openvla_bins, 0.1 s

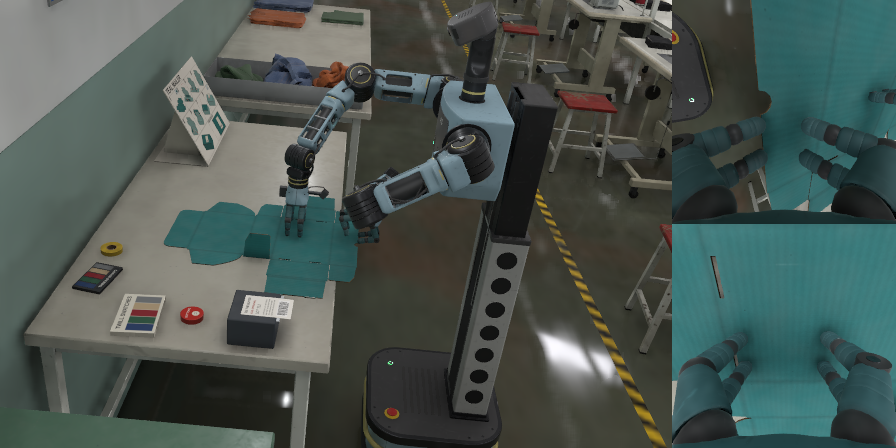R -122 2 2067, -9 87 48, -5 48 -88, 75, tips 18 -45 131, 19 46 131, -19 47 131, -19 -46 131. L 43 41 2052, -54 73 43, -84 -49 -22, 30, tips 19 22 109, 19 -24 109, -19 -24 109, -19 23 109. Base. Camera 1807, 8 -87 -48

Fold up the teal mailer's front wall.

128 128 128 128 128 128 174 128 128 128 128 128 128 128 128 128 128 128 128 128 126 127 128 126 131 64 128 128 128 128 128 128 128 128 128 128 128 128 128 128 128
